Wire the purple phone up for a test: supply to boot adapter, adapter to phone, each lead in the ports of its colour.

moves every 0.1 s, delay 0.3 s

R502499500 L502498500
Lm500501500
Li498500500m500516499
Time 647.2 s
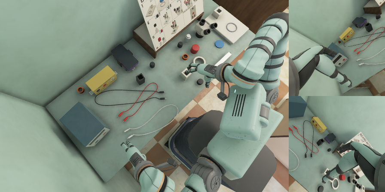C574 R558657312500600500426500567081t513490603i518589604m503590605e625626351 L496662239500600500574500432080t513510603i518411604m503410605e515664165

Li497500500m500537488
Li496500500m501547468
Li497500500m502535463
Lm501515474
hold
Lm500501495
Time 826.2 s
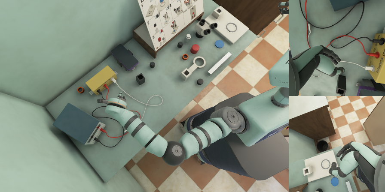C574 R672670413439560551571570502012t514522591i514556591m505537562e747651370 L475710305496557582484419556020t512477605i517444605m503444605e533665237

L511498460471487497500e499493507
L503507459471487497500e496494512
L496516460472487496500
L494525467473487496500
L495532474476488497500
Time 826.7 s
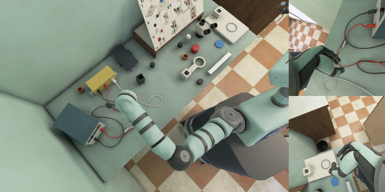C574 R672670413439560552571570502012t514522591i514556591m505537562e747651370 L485707283483590539463457583020t512477605i517444605m503444605e536660234

L497529484483492498500
L500521492491496499500
L502510497496498500500
L502502499
hold
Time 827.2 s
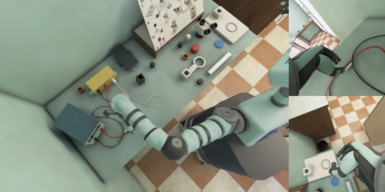C574 R672670413439560551571570502012t514522591i514556591m505537562e747651370 L482721266485599493444497583020t512477605i517444605m503444605e531661243

hold
L498503500500497500500
L495508500500494500500
L493512500500492500500
L494514500501492500500
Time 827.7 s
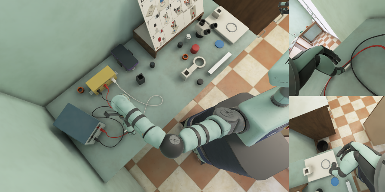C574 R672670413439560552571570502012t514522591i514556591m505537562e747651370 L482724265486598490442500582020t512477605i517444605m503444605e530663244

L497512499501495500500
L500507498
L503503498
L505500497
hold
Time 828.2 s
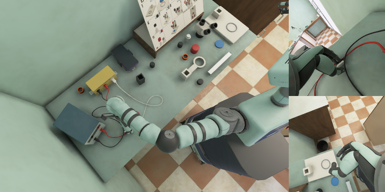C574 R672670413439560551571570502012t514522591i514556591m505537562e747651370 L479731265488599489433500574020t512477605i517444605m503444605e527667249

Li501499500
Lm500496502
hold
Lt500497500i500501501m500499502
Lt500495500i500503500m500503501
Lt500495500i500504500
L501500499t500495500i500505500m500504500
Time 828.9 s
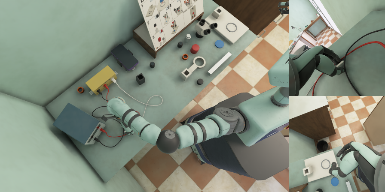C574 R672670413439560551571570502012t514522591i514556591m505537562e747651370 L480732264488599489433500574018t512477605i518445605m504447604e527666248

Lt500495500i500504500m500505500
Lt500495500i500505500
Lt500495500i500505500m500505500
Lt500499500i500501500m500505500
Lm500506500
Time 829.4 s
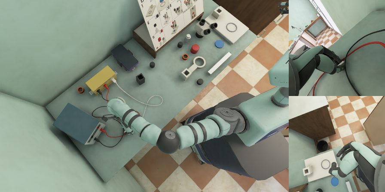C574 R672670413439560552571570502012t514522591i514556591m505537562e747651370 L480732264488599489433500574008t513470605i518450605m504450605e527666248

Lt500500499m500506499
Lt501488496i499508497m500503498
Lt502477491i499515494m500506496
Lt503471486i498519491m500508495
Li498518492
